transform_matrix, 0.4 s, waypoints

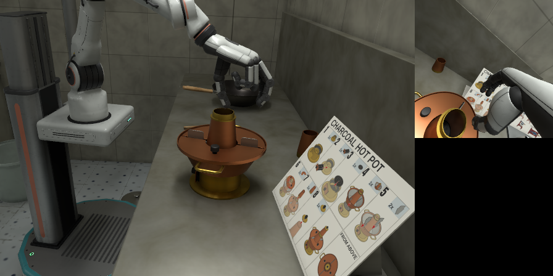R 689 -294 302, 17 -3 -99, 98 4 17, 72, tips 21 20 176, 34 112 178, 9 113 178, -14 57 94, -30 55 85. Base. Camera 722 -1215 593, -13 90 -41, 99 16 4
matrix: -0.038 0.985 0.169 0.689 0.999 0.043 -0.029 -0.294 -0.036 0.168 -0.985 0.302; gripper: 0.072; thumb: 0.021 0.020 0.176; index: 0.034 0.112 0.178; middle: 0.009 0.113 0.178; ring: -0.014 0.057 0.094; little: -0.030 0.055 0.085
base: 0.000 0.000 0.000

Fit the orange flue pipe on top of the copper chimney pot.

matrix: -0.227 0.952 0.204 0.794 0.973 0.229 0.014 -0.195 -0.034 0.202 -0.979 0.283; index: 0.034 0.113 0.178; little: -0.030 0.055 0.084
